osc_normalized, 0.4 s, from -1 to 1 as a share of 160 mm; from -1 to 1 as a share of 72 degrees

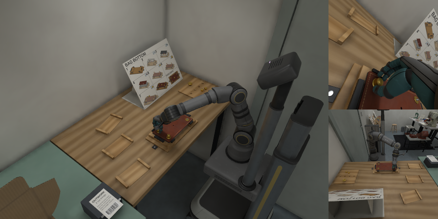R 425 271 55, 0 0 -100, 93 -36 0, 21, tips 13 23 104, 20 56 105, 5 56 105. Base. Camera -179 1008 1006, 46 -60 -65, -79 -62 1

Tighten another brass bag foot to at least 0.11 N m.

[0.001, 0.000, -0.004, -0.001, 0.000, -0.029, 0.73, 0.000, -0.003, 0.001, 0.000, -0.038, 0.000, 0.000, -0.032, 0.000, 0.000, 0.000, 0.000]
